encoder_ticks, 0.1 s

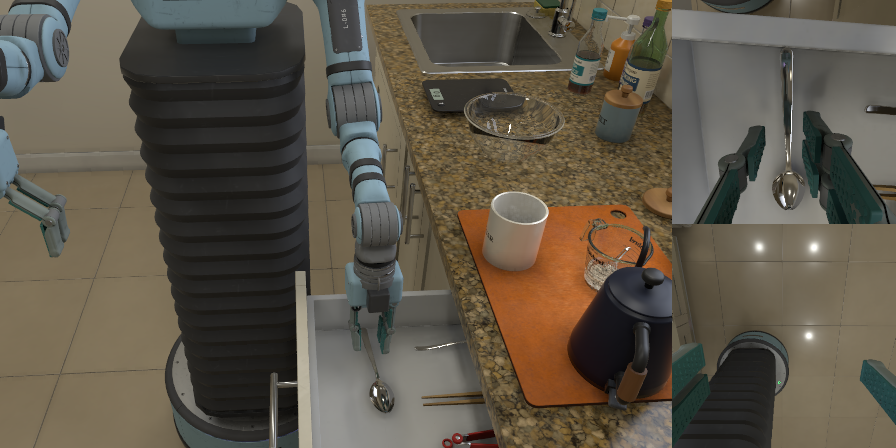R joints 70 0 46 0 -115 0, 553 -212 358, 0 0 -100, 0 -100 0, 120. L joints 30 5 52 5 -78 1, 454 250 54, 6 -1 -100, -7 100 -1, 32. Torso joints 487. Camera 1135 143 829, -79 6 -61, 7 100 1
2841,2048,2567,2047,737,2047,120,2384,2104,2636,2105,1160,2060,32,487

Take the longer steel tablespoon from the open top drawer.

2841,2048,2568,2047,735,2048,120,2397,2099,2596,2093,1188,2064,32,487
